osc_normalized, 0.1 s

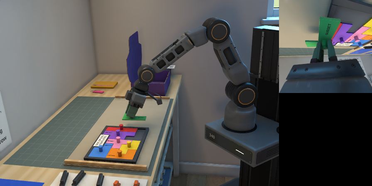R 527 -193 907, 40 -14 -91, 33 94 0, 16. Base. Camera 1067 900 1451, -45 -82 -35, -87 49 -6

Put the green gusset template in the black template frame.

[0.008, 0.029, -0.002, 0.000, 0.000, 0.121, 1.00, 0.000, 0.000, 0.000]
